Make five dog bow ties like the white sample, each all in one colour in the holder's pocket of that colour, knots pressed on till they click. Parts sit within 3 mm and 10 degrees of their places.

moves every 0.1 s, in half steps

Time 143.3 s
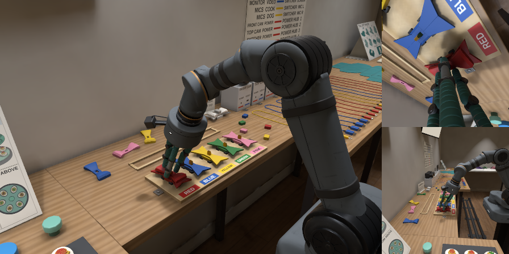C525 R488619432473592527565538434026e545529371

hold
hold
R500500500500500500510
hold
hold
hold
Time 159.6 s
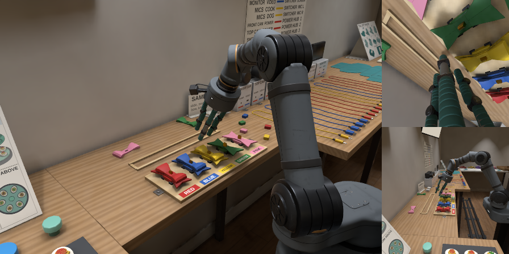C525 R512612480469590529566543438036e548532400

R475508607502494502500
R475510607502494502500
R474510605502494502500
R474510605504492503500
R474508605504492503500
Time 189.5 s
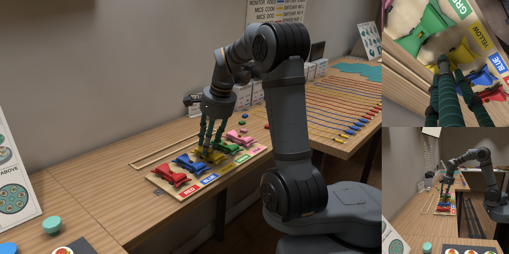C525 R516618462485598515569522431041e545526398

hold
R500496500
R500482500
R505468507
R518468536500502500500
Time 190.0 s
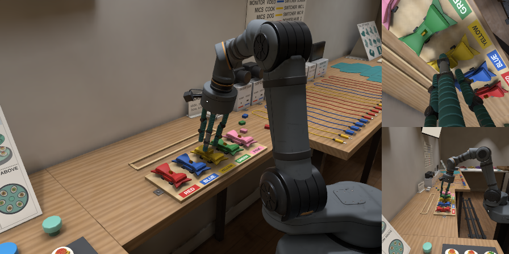C525 R517613463485598516569522431040e546525397

R533478567500506500503
R545494589500506500500
R550504596500506500500
R552506600500508502500
R552506600502508502500
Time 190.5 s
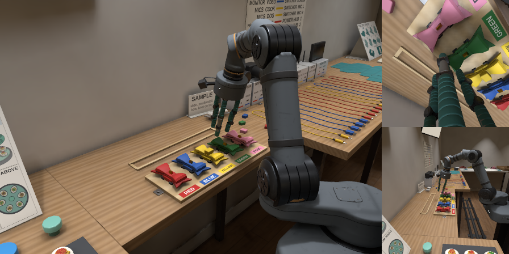C525 R529612488485598516564521427043e548529416

R552508600502506500500
R552506600502506500500
R552506600502508500500
R552508600502508500500
R552508600504508501500e529544588
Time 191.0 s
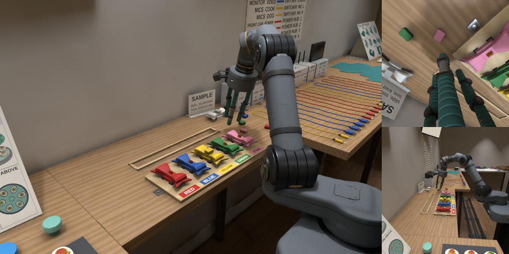C525 R543614515487598516560521423043e555537441

R552510600504508501500
R547516593502506502500
R542522584502504502500
R531520564504504501500
R519512540504504501500
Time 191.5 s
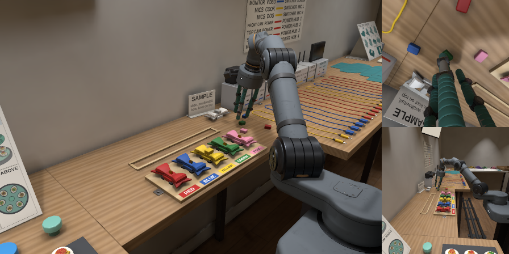C525 R554619536487598518556522420043e564550463

R507504517
hold
hold
hold
hold
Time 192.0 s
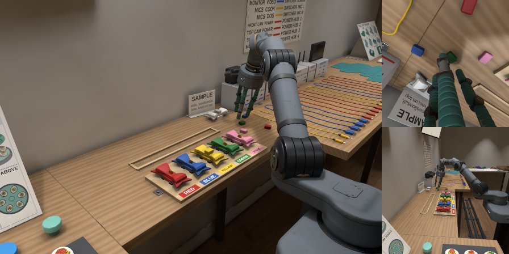C525 R555619537487597519555523420043e565551465

R500510500
R500520500
R502526500
R502526500
R502522502
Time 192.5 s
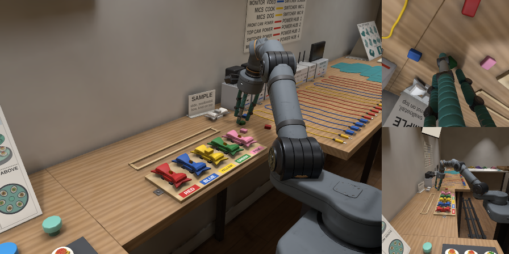C525 R555624537487597519555523420043e565552464

R502516502500500500483
R498508500
R498502500
hold
R500500502
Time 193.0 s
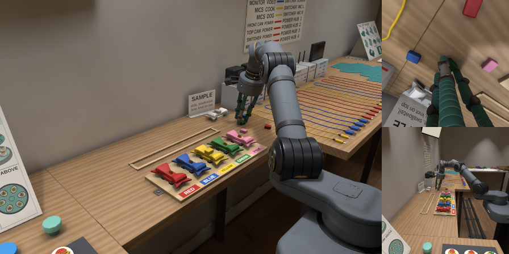C525 R555626538487597519555523420032e565553465

hold
hold
R500486500500500500505
R498468498
R496448487
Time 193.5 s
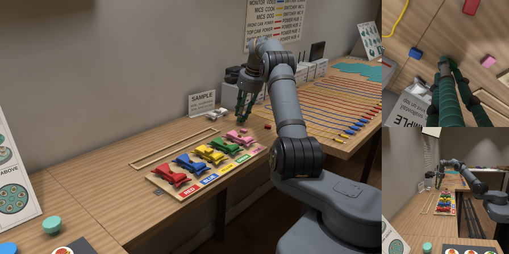C525 R555622537487597519555523420031e565552465

R491438472500498500500
R479450446500494500500
R469470422498492498500
R463484408498490498500
R464492404498490498500
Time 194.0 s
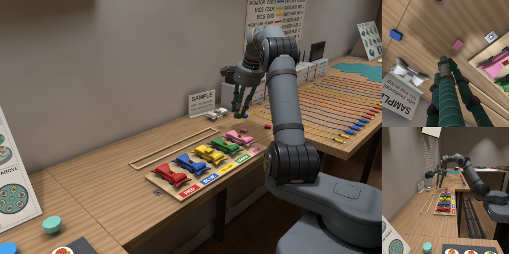C525 R547612519486597519560523424031e560540449

R466494405498492500500
R466494405498492500500
R464496404498490500500
R463500406496490499500
R468506415496492499500
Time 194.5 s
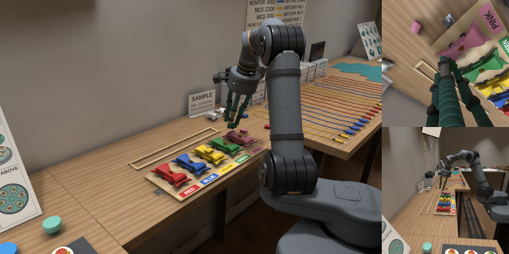C525 R538611494484597517566523429031e554530425

R472510426498494500500
R479510446498496500500
R486508465498496498500
R495504485e494504489
R499502496
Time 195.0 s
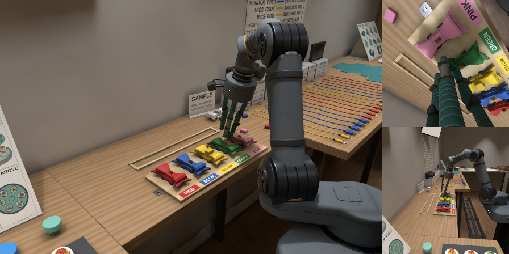C525 R534613484484597516569522431031e551528414

hold
hold
hold
hold
R492500488
R484502475
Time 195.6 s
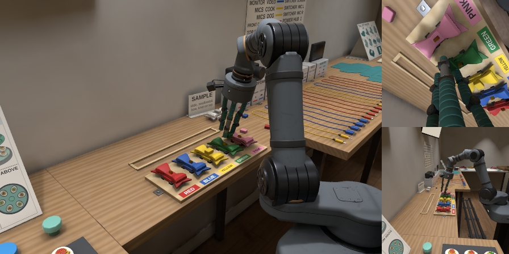C525 R533613482484598516569522431031e551528413

R481506466500498500500
R481510468
R489514482
R497514493
R500516500
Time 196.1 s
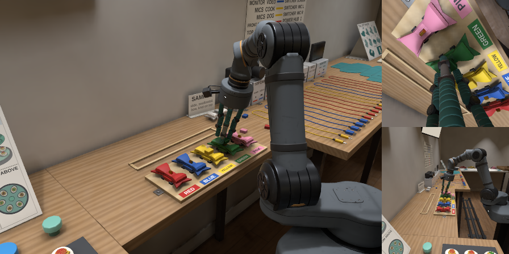C525 R530616477484597516569522431031e550527409

R500516500
R500510500
hold
hold
R500508500500500498490
R500514500
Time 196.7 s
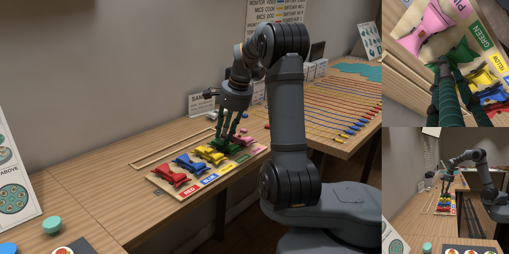C525 R530617477484597516569522431031e549527409

R498520502
R498528502
R498532502
R498534502
hold
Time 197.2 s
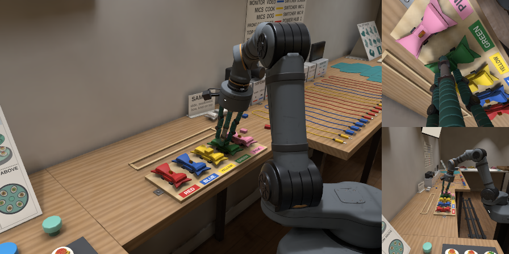C525 R530617477485597517569523432031e549527409

R498530502
R497504506500500500510
hold
hold
R500500498500500500494
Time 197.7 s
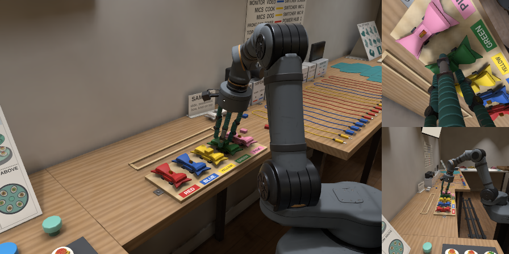C525 R530618477485597517569522432041e549528409

hold
hold
R502496498500500500507
R503494496498500500495
hold
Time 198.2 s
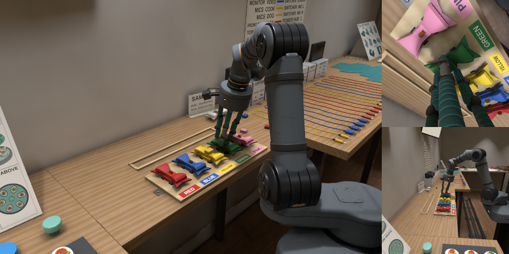C525 R530617477485598516569522431033e549527409

hold
R500500500
hold
hold
R500498500500500500506
R500496500
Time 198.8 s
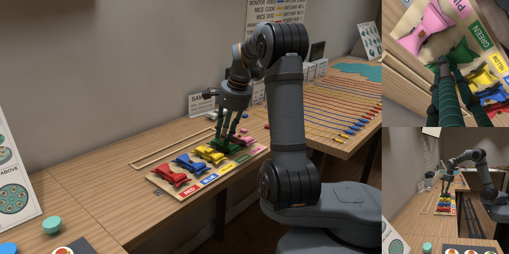C525 R530617477485598516569521431031e549527409

R500494500
hold
hold
hold
R500504500
R500508500500500502510
